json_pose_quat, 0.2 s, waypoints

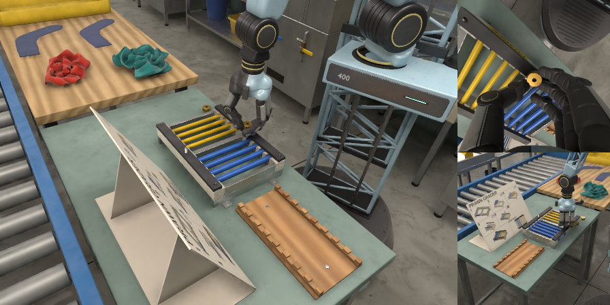R 420 -231 855, 0 0 -100, -33 95 0, 14, tips 0 -19 175, 30 17 177, 0 18 178, -30 5 174. Base. Camera 1130 180 1415, -65 -42 -63, -58 81 5
{"arm": {"position": [0.420, -0.231, 0.855], "rotation": [0.001, 0.165, -0.986, 0.001], "gripper": 0.014, "thumb": [0.000, -0.019, 0.175], "index": [0.030, 0.017, 0.177], "middle": [0.000, 0.018, 0.178], "ring": [-0.030, 0.005, 0.174]}, "base": [0.000, 0.000, 0.000]}

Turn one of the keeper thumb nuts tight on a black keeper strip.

{"arm": {"position": [0.419, -0.233, 0.856], "rotation": [0.001, 0.085, -0.996, 0.001], "gripper": 0.000, "thumb": [0.000, 0.004, 0.164], "index": [0.030, 0.003, 0.172], "middle": [0.000, 0.002, 0.172], "ring": [-0.030, 0.001, 0.172]}}
